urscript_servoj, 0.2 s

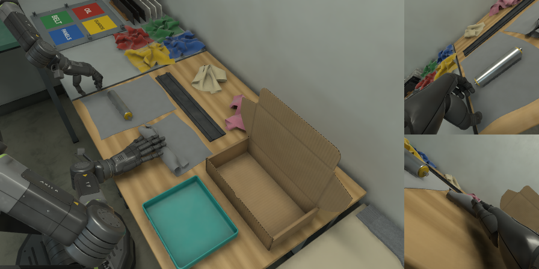R joints 40 43 -104 112 -42 -76 111, 388 -137 -28, 56 4 -83, 83 5 56, 30, tips 55 104 75, 27 145 96, 4 153 102, -18 144 98, -39 121 88. L joints 80 62 -120 134 16 -66 97, 349 221 53, 2 0 -100, -100 0 -2, 44, tips 15 -17 124, 21 -76 125, 4 -76 125, -13 -77 121, -27 -79 109. Torso joints 382. Base. Camera 211 -774 841, 36 55 -76, 84 -55 0
servoj([0.6941, 0.7513, -1.8137, 1.9462, -0.7356, -1.3301, 1.9420]) # right
rq_move(174) # right
set_thumb([0.055, 0.104, 0.075]) # right
set_index([0.027, 0.145, 0.096]) # right
set_middle([0.004, 0.153, 0.102]) # right
set_ring([-0.018, 0.144, 0.098]) # right
set_little([-0.039, 0.121, 0.088]) # right
servoj([1.4020, 1.0763, -2.0923, 2.3370, 0.2835, -1.1535, 1.6997]) # left
rq_move(138) # left
set_thumb([0.015, -0.017, 0.124]) # left
set_index([0.021, -0.076, 0.125]) # left
set_middle([0.004, -0.076, 0.125]) # left
set_ring([-0.013, -0.077, 0.121]) # left
set_little([-0.027, -0.079, 0.109]) # left
set_torso([0.382])
set_base([0.000, 0.000, 0.0000])

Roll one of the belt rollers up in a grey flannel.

servoj([0.7004, 0.7544, -1.8098, 1.9560, -0.7087, -1.3246, 1.9259]) # right
set_index([0.027, 0.146, 0.094]) # right
set_ring([-0.017, 0.144, 0.098]) # right
set_little([-0.040, 0.123, 0.085]) # right
rq_move(139) # left
set_little([-0.027, -0.078, 0.109]) # left
set_base([0.000, 0.000, 0.0001])
